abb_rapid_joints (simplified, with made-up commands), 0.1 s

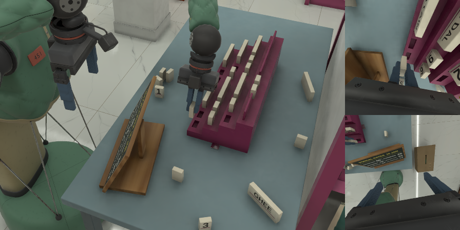R joints -1 121 32 123 -48 95 -136, 488 -372 360, 0 0 -100, 0 -100 0, 110. L joints 118 24 -115 108 -59 52 152, 680 -95 83, -6 -35 -94, 99 -14 -1, 13. Torso joints 501. Base. Camera 813 -919 877, -16 69 -70, 97 24 0
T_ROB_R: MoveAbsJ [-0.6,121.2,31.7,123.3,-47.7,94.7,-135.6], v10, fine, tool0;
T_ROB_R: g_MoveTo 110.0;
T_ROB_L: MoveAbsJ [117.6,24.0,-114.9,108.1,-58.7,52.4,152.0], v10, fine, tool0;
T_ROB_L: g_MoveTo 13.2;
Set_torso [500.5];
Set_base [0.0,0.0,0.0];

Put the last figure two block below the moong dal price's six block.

T_ROB_R: MoveAbsJ [-0.4,121.2,31.7,123.4,-47.6,94.7,-135.5], v10, fine, tool0;
T_ROB_L: MoveAbsJ [116.4,22.8,-115.1,106.3,-59.4,51.9,151.3], v200, fine, tool0;
T_ROB_L: g_MoveTo 0.1;
Set_base [0.1,0.1,0.0];
